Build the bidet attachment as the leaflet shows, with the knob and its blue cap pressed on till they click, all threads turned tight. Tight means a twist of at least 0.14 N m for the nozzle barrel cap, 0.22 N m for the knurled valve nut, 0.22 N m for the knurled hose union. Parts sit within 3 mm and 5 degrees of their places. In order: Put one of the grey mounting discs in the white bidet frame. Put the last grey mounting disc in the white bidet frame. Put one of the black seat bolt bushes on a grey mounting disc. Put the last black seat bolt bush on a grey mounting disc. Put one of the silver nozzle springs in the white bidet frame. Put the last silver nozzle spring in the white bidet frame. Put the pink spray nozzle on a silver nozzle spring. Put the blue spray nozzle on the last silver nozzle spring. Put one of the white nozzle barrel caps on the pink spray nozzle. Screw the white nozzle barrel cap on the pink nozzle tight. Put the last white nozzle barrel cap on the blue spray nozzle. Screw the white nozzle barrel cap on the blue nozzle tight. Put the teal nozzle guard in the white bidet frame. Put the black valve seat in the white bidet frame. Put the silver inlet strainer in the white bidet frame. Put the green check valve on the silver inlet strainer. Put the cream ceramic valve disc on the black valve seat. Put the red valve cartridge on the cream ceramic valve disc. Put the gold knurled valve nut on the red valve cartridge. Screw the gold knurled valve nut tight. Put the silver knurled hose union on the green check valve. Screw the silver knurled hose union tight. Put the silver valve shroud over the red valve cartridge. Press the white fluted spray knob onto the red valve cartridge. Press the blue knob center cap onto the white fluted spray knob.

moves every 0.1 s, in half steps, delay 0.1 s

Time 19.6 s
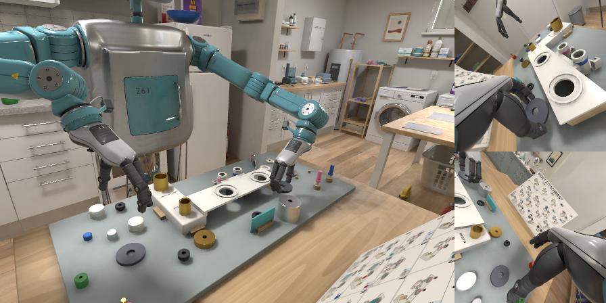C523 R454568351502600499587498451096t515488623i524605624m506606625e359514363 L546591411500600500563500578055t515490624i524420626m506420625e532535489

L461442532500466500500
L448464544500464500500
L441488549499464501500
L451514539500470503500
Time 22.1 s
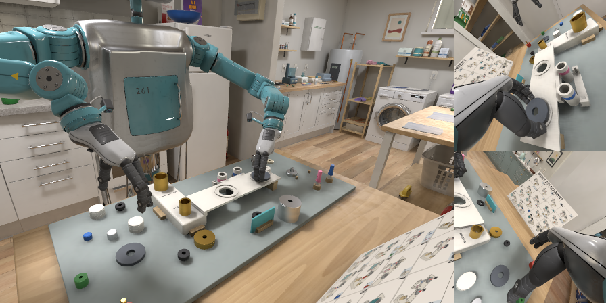C523 R454568351502600499587498451096t515488623i524605624m506606625e359514363 L531590423500600499526501597054t516489624i524420626m506420626e538538517

R501538499t500508501i500488501m500491500 Lt500499500i500501500m500501500
R501556499501500501500t500511501i500486501m500488500 Lt500501500i500499500m500499500
R501566499t500512500i500495500m500488500 Lt500501500i500498500m500498500
R500578500t500504500i500496500m500495500 Lt500502500i500497500m500497500
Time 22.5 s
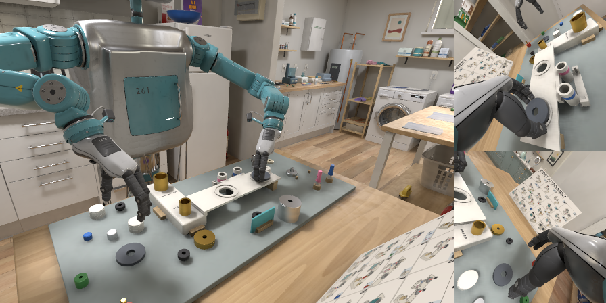C523 R454575351501600500587499451086t515495624i524594626m506598625e360517363 L531590423500600499526501597056t516490625i524419626m506420626e538538517

R500584500t500504500m500496500 Lt500502500i500497500m500497500
R500576500500502500500t500506501i500496500m500497500 L500496500t500504500i500495500m500494500
R500558500t500503500i500499500m500498500e514518500 L500490500t500502500
R500538500500500500500t500505500i500498500m500498500 L500480503m500497500
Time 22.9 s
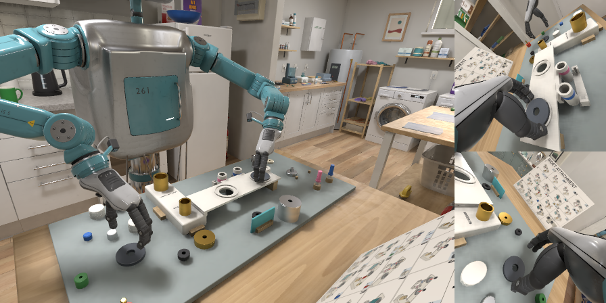C523 R454592351501600500587499450073t515502625i524590626m506591625e362524364 L531590423500600499526501597062t515492625i524416626m506416626e538538517

R499520499t500499500i500501500m501500500 L500470511500498500500
R499510501 L499462534500494500500
Rt500498500 L499462559500492500500
L500466581500490500500
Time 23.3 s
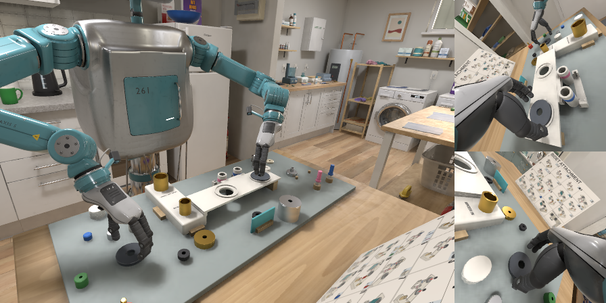C523 R454598351501600500587499450071t515504625i524590626m507590625e364525364 L532584426500600499524501597066t515494625i524413626m506413626e539536521

L500470595499488501500
Rm499500500 L498478602499488501500e488454606
L498486602501490501500
L499494590501490501500
